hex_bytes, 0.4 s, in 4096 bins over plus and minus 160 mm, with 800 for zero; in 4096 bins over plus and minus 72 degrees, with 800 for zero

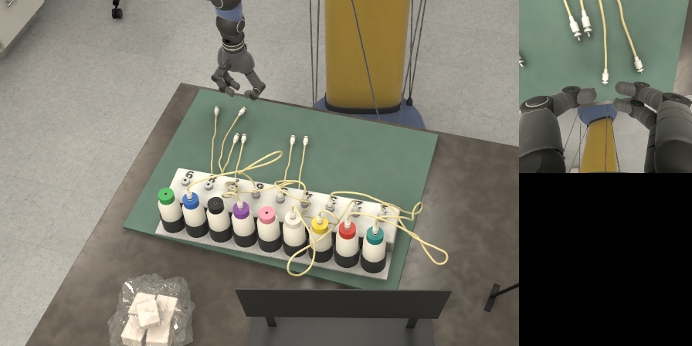R -175 1463 1527, 1 100 -1, -86 1 52, 26, tips 0 -25 159, 15 24 160, -15 23 160. Base. Camera 1548, -6 77 64, 100 8 0

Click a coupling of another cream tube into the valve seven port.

8EE805958800800800D3C800800800800800800800800800800800800
